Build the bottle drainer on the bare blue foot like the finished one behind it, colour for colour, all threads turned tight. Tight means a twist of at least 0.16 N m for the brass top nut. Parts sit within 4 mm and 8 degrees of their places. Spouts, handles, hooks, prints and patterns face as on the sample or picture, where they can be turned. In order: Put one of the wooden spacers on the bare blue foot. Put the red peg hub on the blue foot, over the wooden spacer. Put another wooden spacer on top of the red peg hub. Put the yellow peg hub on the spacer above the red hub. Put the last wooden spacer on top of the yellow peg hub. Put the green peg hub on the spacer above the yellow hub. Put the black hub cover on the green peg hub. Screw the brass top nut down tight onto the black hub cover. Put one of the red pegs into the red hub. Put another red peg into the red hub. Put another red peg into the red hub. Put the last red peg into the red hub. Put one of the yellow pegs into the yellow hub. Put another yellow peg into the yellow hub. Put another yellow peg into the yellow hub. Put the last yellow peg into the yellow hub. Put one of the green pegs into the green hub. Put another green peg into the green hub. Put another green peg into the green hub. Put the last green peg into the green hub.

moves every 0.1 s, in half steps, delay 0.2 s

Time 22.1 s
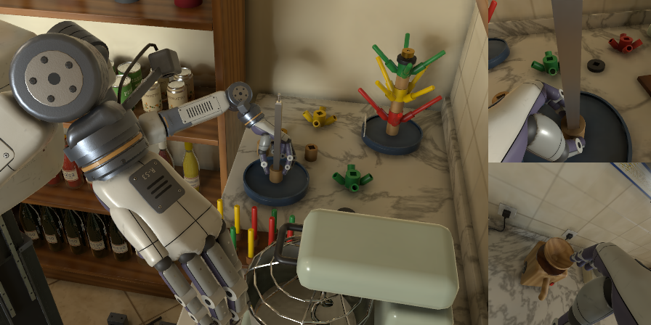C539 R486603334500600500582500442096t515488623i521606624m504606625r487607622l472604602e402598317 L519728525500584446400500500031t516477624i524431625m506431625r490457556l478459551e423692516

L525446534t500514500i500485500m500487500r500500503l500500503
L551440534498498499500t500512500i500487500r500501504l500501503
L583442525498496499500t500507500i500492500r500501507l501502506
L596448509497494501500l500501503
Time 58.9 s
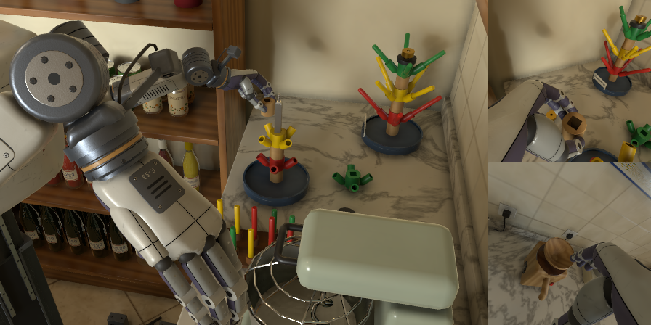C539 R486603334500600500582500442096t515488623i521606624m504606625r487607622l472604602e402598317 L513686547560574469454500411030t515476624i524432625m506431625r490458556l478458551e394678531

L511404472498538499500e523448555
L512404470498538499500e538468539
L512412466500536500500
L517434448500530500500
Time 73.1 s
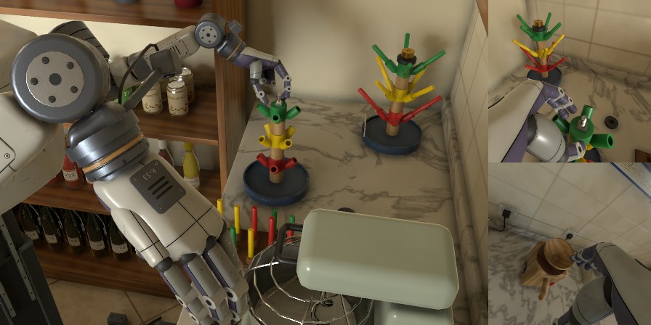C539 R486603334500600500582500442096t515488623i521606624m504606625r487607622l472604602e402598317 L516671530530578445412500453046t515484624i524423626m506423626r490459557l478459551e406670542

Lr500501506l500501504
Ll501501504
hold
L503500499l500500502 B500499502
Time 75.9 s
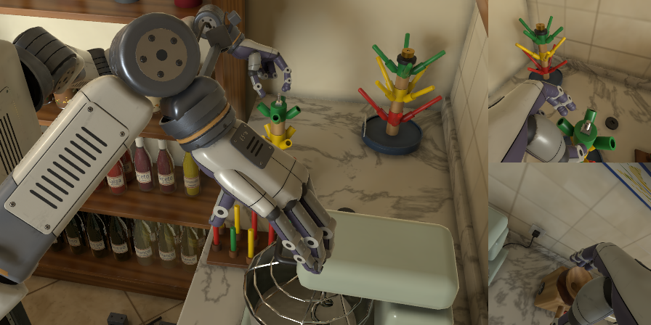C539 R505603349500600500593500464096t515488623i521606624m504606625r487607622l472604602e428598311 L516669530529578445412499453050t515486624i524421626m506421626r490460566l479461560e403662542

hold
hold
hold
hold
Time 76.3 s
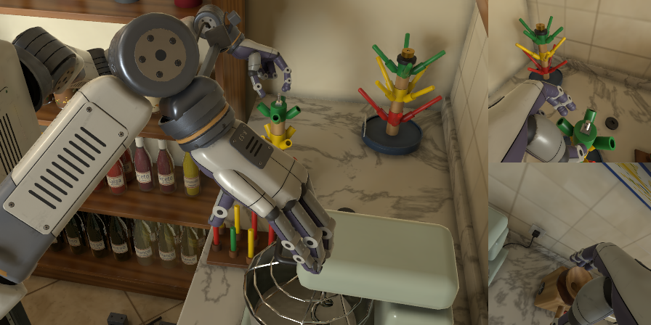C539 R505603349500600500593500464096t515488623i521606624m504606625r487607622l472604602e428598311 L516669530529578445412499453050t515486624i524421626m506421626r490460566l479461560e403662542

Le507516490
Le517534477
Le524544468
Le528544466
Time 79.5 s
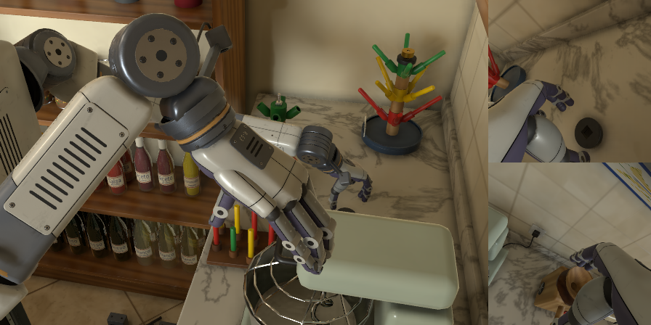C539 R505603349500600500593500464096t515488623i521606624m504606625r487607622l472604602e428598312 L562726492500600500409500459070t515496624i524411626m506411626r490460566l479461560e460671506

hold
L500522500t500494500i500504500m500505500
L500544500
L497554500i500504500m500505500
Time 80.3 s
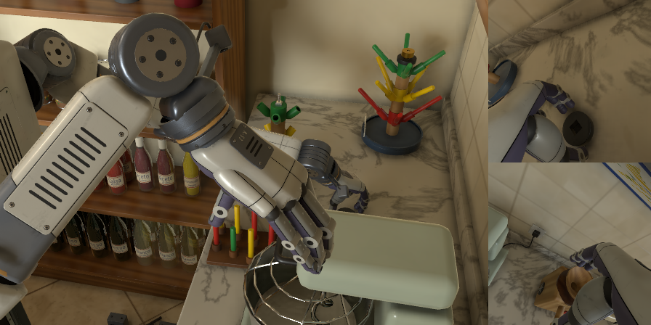C539 R505603349500600500593500464096t515488623i521606624m504606625r487607622l472604602e428598311 L562737492500600500409500459058t515489624i524415625m506416625r490460565l479461559e460673502

Lt500503500i500501500m500499500r500500501l500500501
Lm500499500
hold
Lt500495500i500505500m500505500
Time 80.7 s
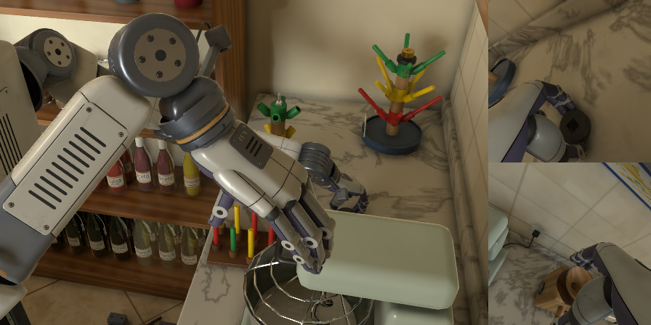C539 R505603349500600500593500464096t515488623i521606624m504606625r487607622l472604602e428598311 L562738492500600500409500459055t515487624i524418625m506418625r490460566l478461560e460674502

Lt500495500m500505500
Lt500495500i500505500m500505500
Lt500501500i500505500m500505500
Lt499500500i500501500m501500500
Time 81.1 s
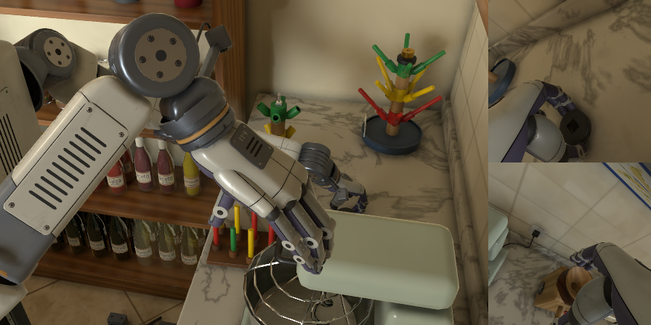C539 R505603349500600500593500464096t515488623i521606624m504606625r487607622l472604602e428598311 L562738492500600500409500459048t515485624i524422625m506422625r490460566l478461560e460674502

Lt500493500i500502500m500501500r500500499l501500499
Lt501486498i499503499m500503499r500500497l501500497
Lt502484497i499506499m499506498
L500496500t501486498m500507498r500500497l501500497
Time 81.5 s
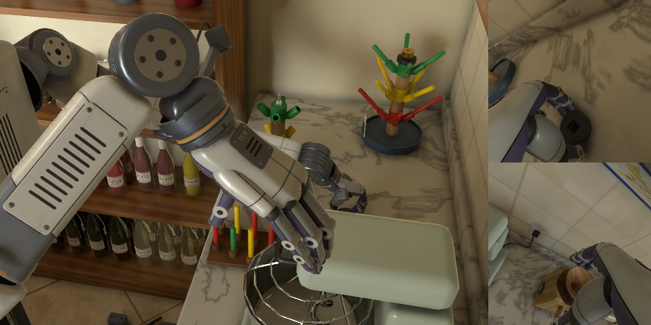C539 R505603349500600500593500464096t515488623i521606624m504606625r487607622l472604602e428598311 L562738492500600500409500459047t515484625i524423625m506422625r490460565l479461559e460674502

L500478500t501486498i499509499m500509498r500500497l501500497
L499456502500502500500r500500497
L490428510500510500500r500500497l500500498
L477408518500518500500m500507499r500500497l500500498e478472571
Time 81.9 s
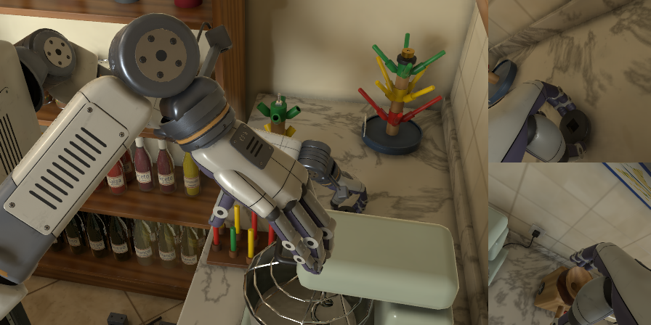C539 R505603349500600500593500464096t515488623i521606624m504606625r487607622l472604602e428598311 L562734492500600500409500459045t515483624i524423625m506423625r490460561l480461555e460673504

L464402528500526500500
L455402534499532502500r500499498l500499498
L453402537499536502500
L454400535500538500500
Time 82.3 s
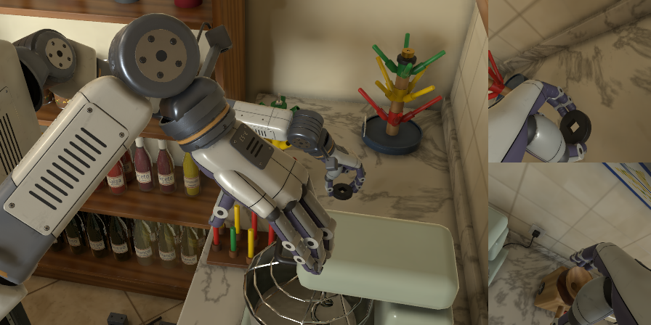C539 R505603349500600500593500464096t515488623i521606624m504606625r487607622l472604602e428598311 L556715497500600500403500475045t515484624i524423625m506423625r491460558l479461553e454666520

L455404534500536500500m500507498r499499499l500499499
L452402534499536502500
L451402536499536502500
L453402537499536502500r500499499l500499499
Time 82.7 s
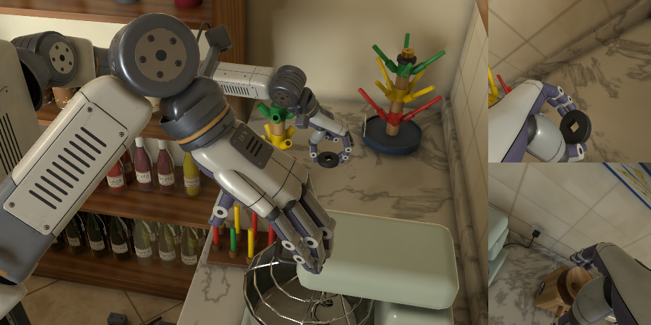C539 R505603349500600500593500464096t515488623i521606624m504606625r487607622l472604602e428598311 L546695504500600500400500500045t515484624i524424625m506423625r490459557l479459552e445652536

L455406534500536500500
L457406531500536500500
L457410531499534502500
L454410535499534502500
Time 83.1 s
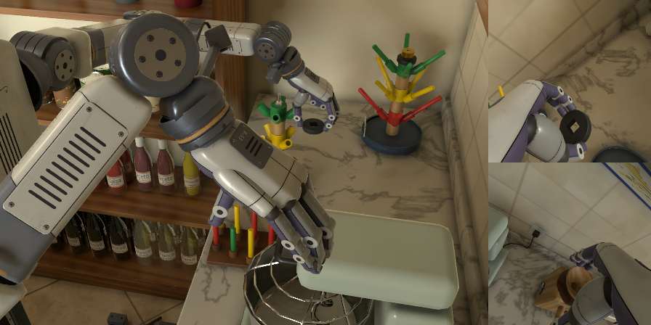C539 R505603349500600500593500464096t515488623i521606624m504606625r487607622l472604602e428598311 L537675511501600501403500525045t515484624i524424625m506423625r490458556l478458551e437635547

L443432543499528502500
L435458551500520500500
L438488551
L450502540499504502500
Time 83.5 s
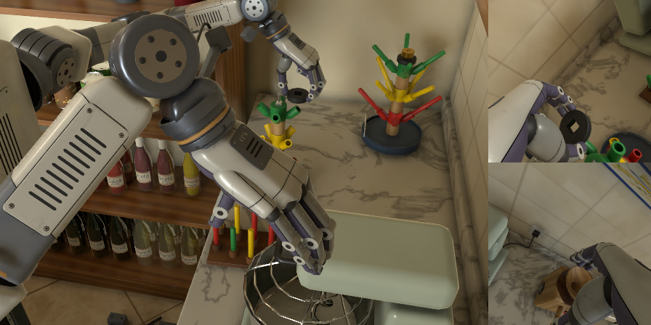C539 R505603349500600500593500464096t515488623i521606624m504606625r487607622l472604602e428598311 L526661519501600500410501543045t515484624i524424625m506423625r490458556l478458551e431643547

L471508523
hold
L499502502
L502500501502500501500
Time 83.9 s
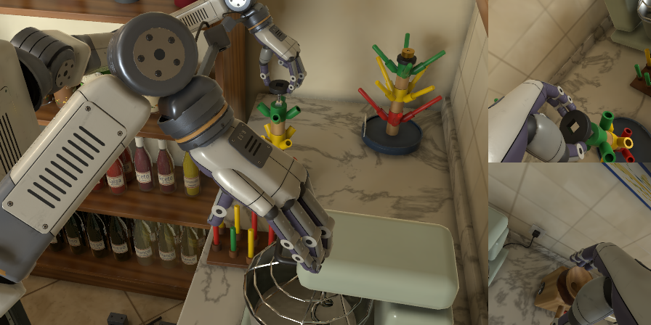C539 R505603349500600500593500464096t515488623i521606624m504606625r487607622l472604602e428598311 L519662524501600500411501545045t515484624i524424625m506423625r490458556l478458551e426650546

L500500500
L498508499500498497500
L497518500498498493500
L497526500498500493500
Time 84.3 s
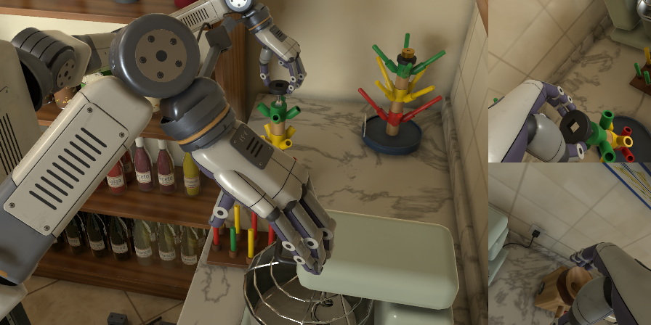C539 R505603349500600500593500464096t515488623i521606624m504606625r487607622l472604602e428598311 L519662524501600500411501545045t515484624i524424625m506423625r490458556l478458551e426650546

L500530500
L501528498
L500528500
L500524500
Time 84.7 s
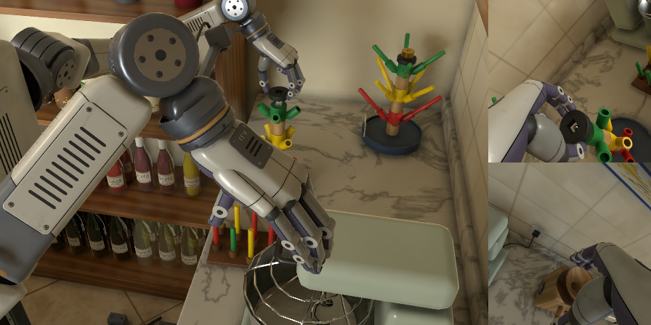C539 R505603349500600500593500464096t515488623i521606624m504606625r487607622l472604602e428598311 L519668524504600499411504545045t515484624i524424625m506423625r490458556l478458551e423654545

L500524500
L500516500
hold
hold
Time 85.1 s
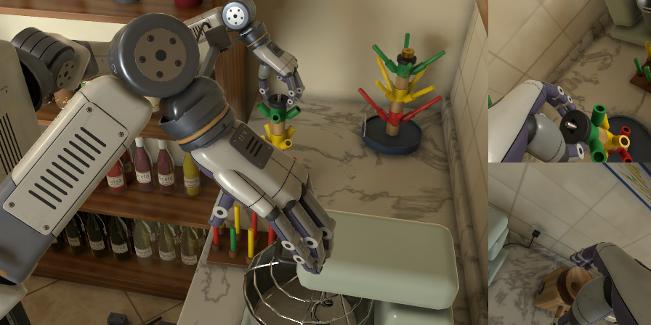C539 R505603349500600500593500464096t515488623i521606624m504606625r487607622l472604602e428598311 L519672524504600499411504545045t515484624i524424625m506423625r490458556l478458551e422656544

L500500500t500491499i500504500m500504499
L500494500t500498500i500501500m500501500
L500476500t500502500i500498500m500498500
L499458504500498500500t500504500i500496500m500496500
L501456523500488500500t500507500i500493500m500493500r500501501l500501501
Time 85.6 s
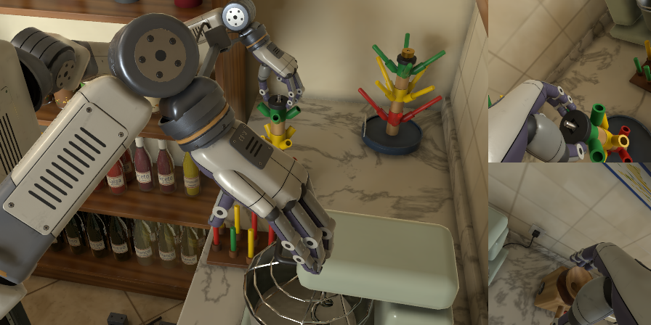C539 R505603349500600500593500464096t515488623i521606624m504606625r487607622l472604602e428598311 L519672524504600499411504545047t515485624i524423626m506423625r490458556l478458551e423656544

L503466542500476500500r500503503
L506490562500468500500t500503500r500501506l500501504
L509512572500462500500r500501505
L510530574499460502500l501501506
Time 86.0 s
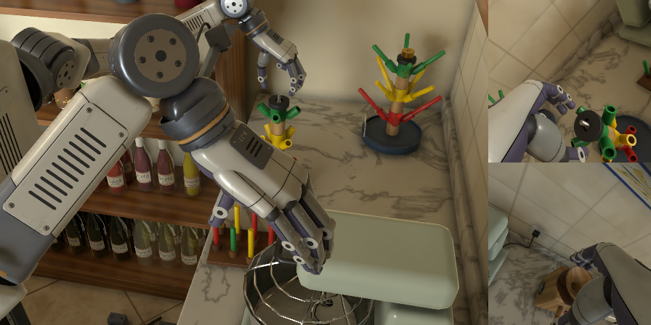C539 R505603349500600500593500464096t515488623i521606624m504606625r487607622l472604602e428598311 L519664530504600499406504535060t515491624i524416626m506416625r490460558l478459552e423654545

L509532572499460502500r500500502e489504502
L508538566499460502500r500500502l500500503
L508540560502460501500r500500502l500500502
L508548553502460501500r500500502
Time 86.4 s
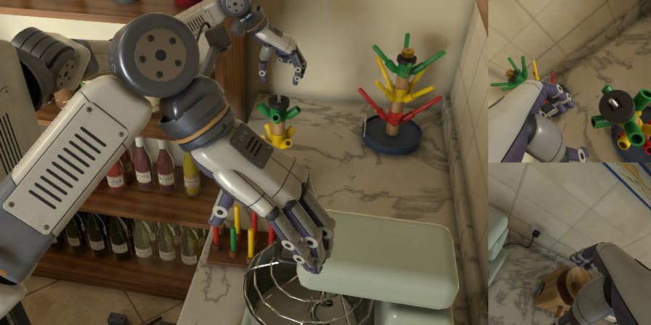C539 R505603349500600500593500464096t515488623i521606624m504606625r487607622l472604602e428598311 L521669545503600499400503507061t515491624i524416626m506415625r490460563l479460558e421655545

L508554550502460501500r500500502
L507562545500460500500
L506566542500460500500
L504568538500460500500
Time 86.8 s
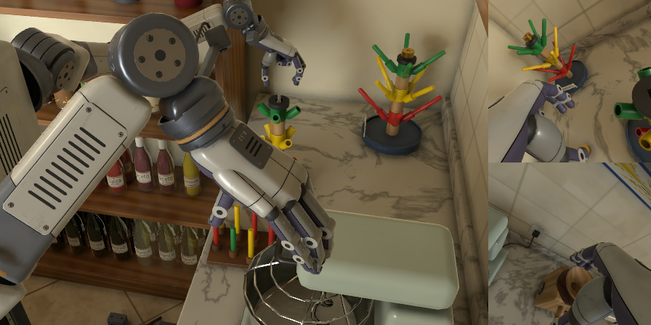C539 R505603349500600500593500464096t515488623i521606624m504606625r487607622l472604602e428598312 L523679556502600500402502479061t515491624i524416626m506415625r490460565l478460559e420658543

L505568536500460500500
L505572534500460500500
L507572535502462501500
L505572536502460501500
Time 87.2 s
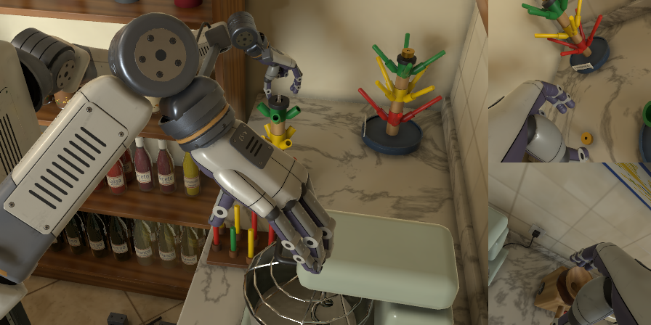C539 R505603349500600500593500464096t515488623i521606624m504606625r487607622l472604602e428598312 L524694564502600500412502452061t515491624i524416626m506415625r490460566l478460559e421663540

L505572536499460502500
L504570535499460502500
L504568535500462500500
L504570535502462501500e538510476
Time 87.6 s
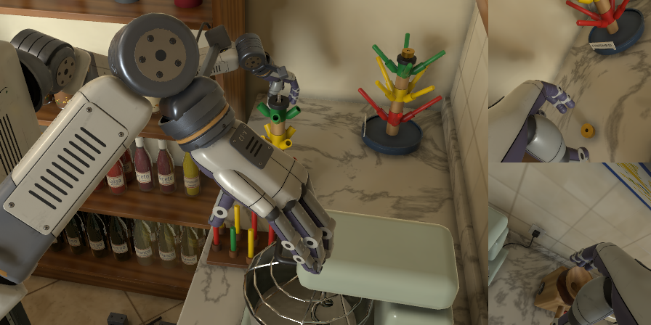C539 R505603349500600500593500464096t515488623i521606624m504606625r487607622l472604602e428598312 L525708571501600500429500429061t515491624i524416626m506415625r490460566l478460559e427667536

L505566534502464501500e542506477
L505550526502470501500
L501538518500478500500
L503518510500488500500
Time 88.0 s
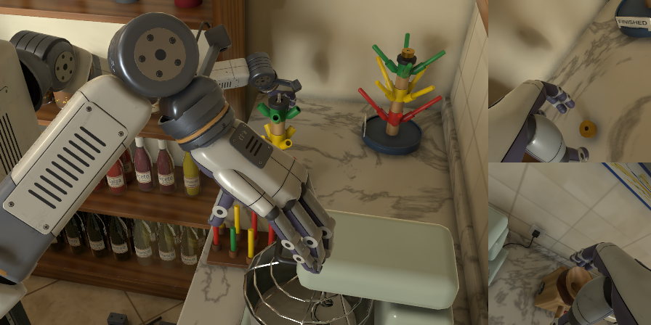C539 R505603349500600500593500464096t515488623i521606624m504606625r487607622l472604602e428598311 L526722578500600500450500413061t515491624i524416626m506415625r490460566l478460559e435669531

L500506503
hold
hold
L500522500t500494500i500506500m500506500
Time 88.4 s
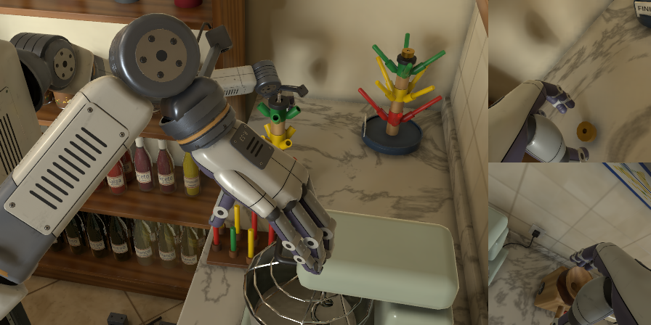C539 R505603349500600500593500464096t515488623i521606624m504606625r487607622l472604602e428598311 L526726580500600500457500410061t515491624i524416626m506415625r490460566l478460559e437669530

L500544500t500498500i500501500m500501500
L500554500t500492500i499503500m500503500r500500499l501500499
L500546500t500496500i500505500m500505500r500499500l500501500
L500530500t500496500i500505500m500505500
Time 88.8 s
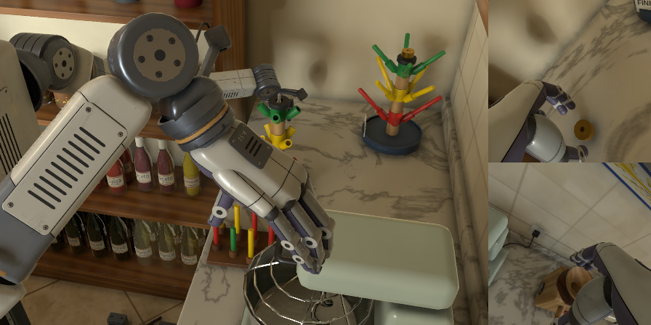C539 R505603349500600500593500464096t515488623i521606624m504606625r487607622l472604602e428598311 L526731580500600500457500410055t515488624i524418626m506418625r490460566l478460559e439670528

L498516499t500496500i500505500m500505500r500500501l500500501
L500504500i500504500m500504500
Lt500499500i500502500m500501500
Lt500493499i500505499m500504499r500500498l500500499
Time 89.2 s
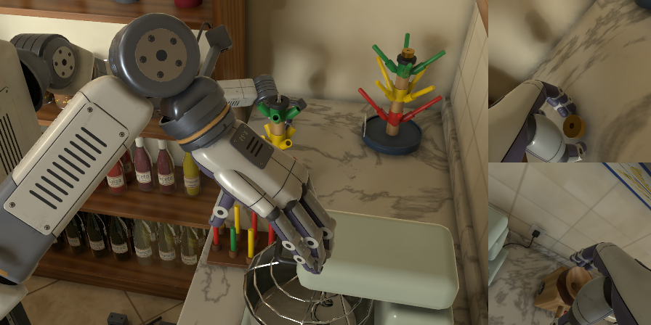C539 R505603349500600500593500464096t515488623i521606624m504606625r487607622l472604602e428598311 L526737580500600500457500410043t515482624i524424626m506424625r490460566l479461560e440671526

Lt500500499i500501500m500501500r499500500l501500500
Lt500495499i500503499m500503499r500500499l500500499
Lt500497500i500504500m500504500r500500501l500500501
Lt500497501
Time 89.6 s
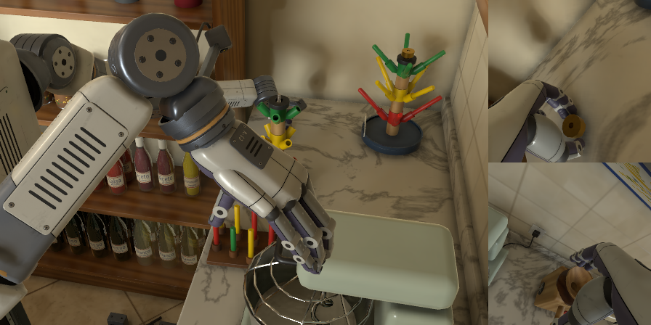C539 R505603349500600500593500464096t515488623i521606624m504606625r487607622l472604602e428598311 L526737580500600500457500410036t515479624i524428625m506427625r490460566l479461559e440671526

Lt500498501i500503501m500504501
Lt500497500i500504500m500504500
Lt500496500i500499500m500505500
Lt500498500i500502500m500501500l500500499
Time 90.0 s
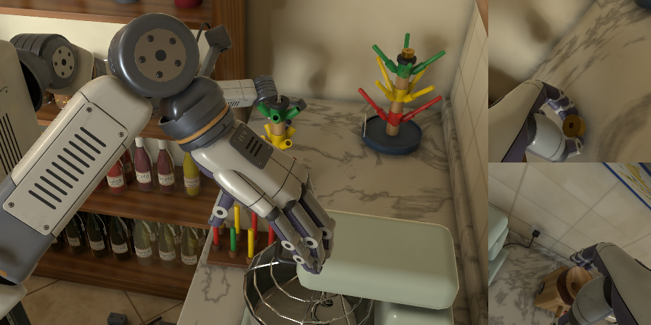C539 R505603349500600500593500464096t515488623i521606624m504606625r487607622l472604602e428598311 L526737580500600500457500410029t515476625i524432626m506432625r490460566l479461560e440671526

Lt500492498i499504499m500503499r500500499
Lt501486496i499508498m500506497r500500497l501500497
Lt501488497i499506499m500505498
L500496500t501487497i499507499m500506498r500500497l501499497
L500476500r500500497l501500497
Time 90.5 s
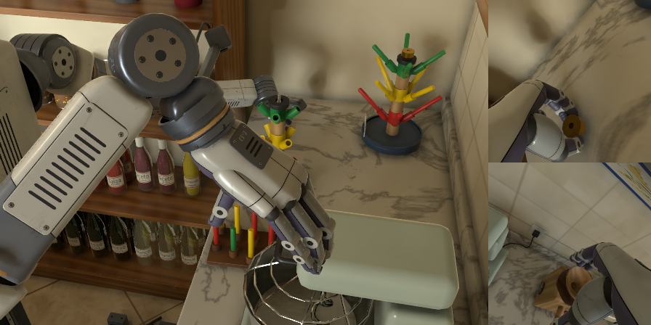C539 R505603349500600500593500464096t515488623i521606624m504606625r487607622l472604602e428598311 L526737580500600500457500410026t515474624i524433625m506433625r490460564l479461558e440671526

L500452497i499507498r500500497
L498422486500504500500r500500497l500500498
L495404469500506500500t501486497i499507498m500507498r500500497l500500498
L494396454500508500500t501484496i499508498l500500498
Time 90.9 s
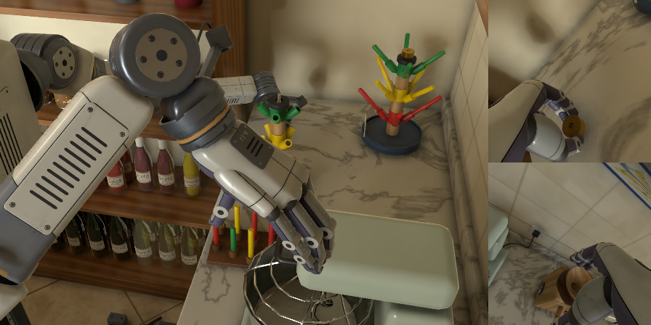C539 R505603349500600500593500464096t515488623i521606624m504606625r487607622l472604602e428598311 L526731580500600500457500410026t515474624i524433626m506433625r490460561l479461555e436670529

L493396442500510500500t501483495m500508497r500499498l500499498
L494396438499512502500e475484524
L492398440499512502500r500499498l500499499
L492398440499512502500i499509498r499499499l500499499
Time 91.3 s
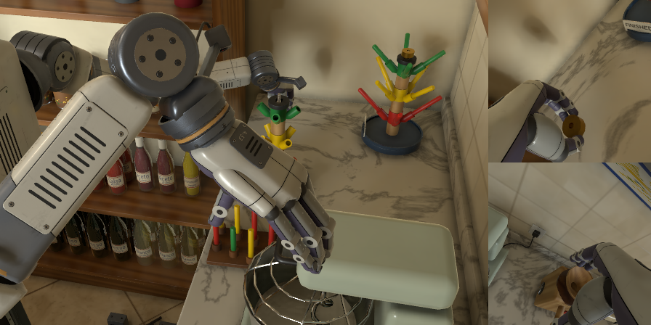C539 R505603349500600500593500464096t515488623i521606624m504606625r487607622l472604602e428598311 L525710570500600501451501413025t515473624i524433626m506433625r490460558l479460552e430668534

L492400440497512500500
L492398440498512499500
L492398440500512500500r500498499
L494396438499510502500e521466515
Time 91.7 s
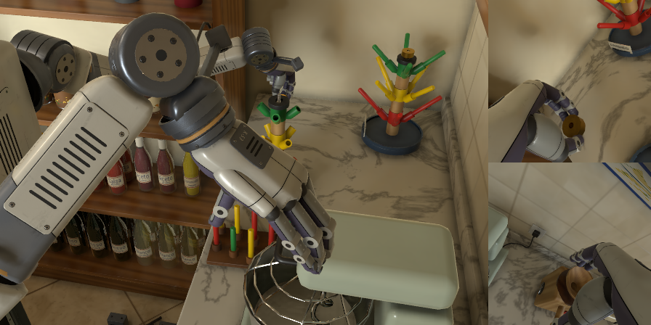C539 R505603349500600500593500464096t515488623i521606624m504606625r487607622l472604602e428598312 L523689558500600500444500417025t515473624i524433626m506433625r490459557l478459551e429665537

L494396438499510502500e528458516
L494398438499512502500e530458513
L493404435500512500500e533458509
L492430427500508500500e530464507
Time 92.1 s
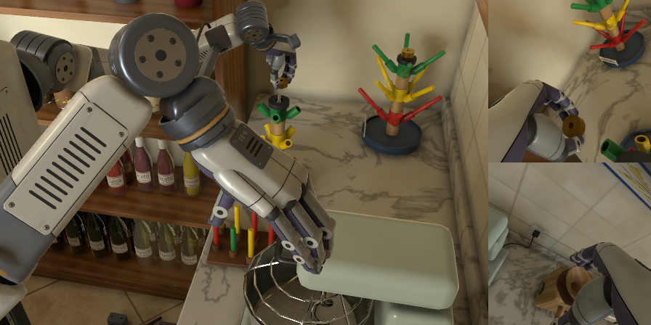C539 R505603349500600500593500464096t515488623i521606624m504606625r487607622l472604602e428598311 L521669545500600500438500422025t515473624i524433626m506433625r490457556l478459551e434658539

L491458418499506502500e518454516
L492486424e506450522
L493502442e500456520
L495506469e500478510
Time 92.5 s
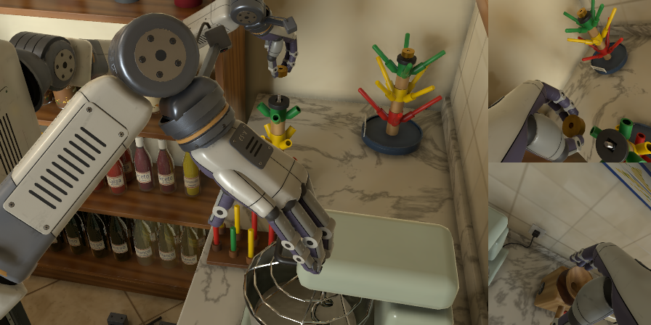C539 R505603349500600500593500464096t515488623i521606624m504606625r487607622l472604602e428598311 L520656530500600501433500425025t515473624i524434626m506433625r490457556l478459551e438648542

L500502490498500499500e500494503
Le499500502
hold
hold
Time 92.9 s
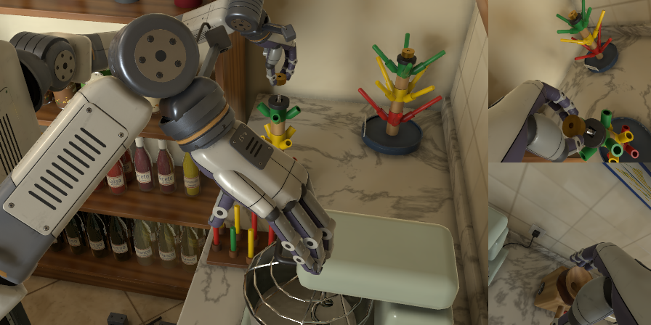C539 R505603349500600500593500464096t515488623i521606624m504606625r487607622l472604602e428598312 L519657524500600500433500425025t515473624i524434626m506433625r490457556l478459551e438645544

Le493480510
Le489458519
Le486448522
Le489450519
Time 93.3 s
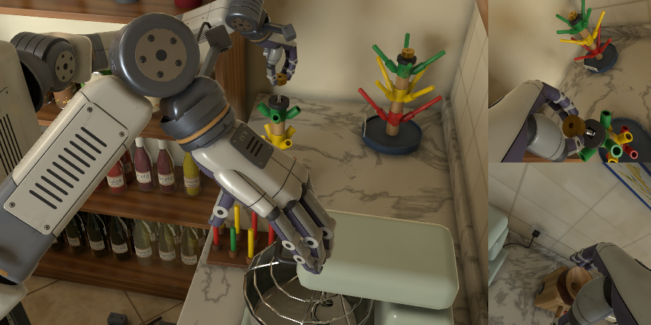C539 R505603349500600500593500464096t515488623i521606624m504606625r487607622l472604602e428597311 L519657524500600500433500425025t515473624i524434626m506433625r490457556l478459551e437641545

Le488458516
Le490460513
Le493466510
Le495474506
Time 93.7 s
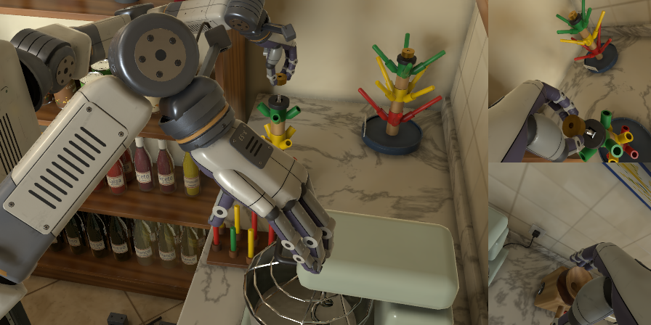C539 R505603349500600500593500464096t515488623i521606624m504606625r487607622l472604602e428598311 L519657524500600500433500425025t515473624i524434626m506433625r490457556l478459551e435632549

hold
hold
hold
L500514500500500497500
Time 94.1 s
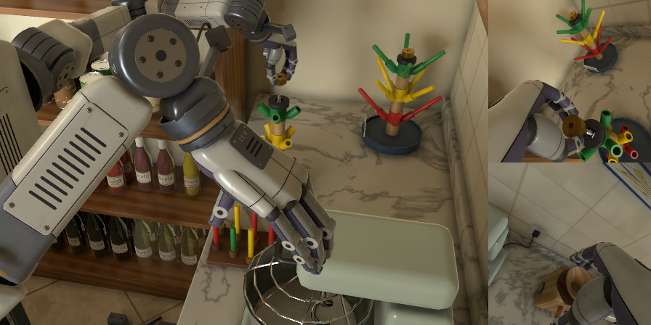C539 R505603349500600500593500464096t515488623i521606624m504606625r487607622l472604602e428598311 L519657524500600500433500425025t515473624i524433626m506433625r490457556l478459551e434629549

L497528500498500496500
L497534500498500496500
L497530500500500497500
L500524500
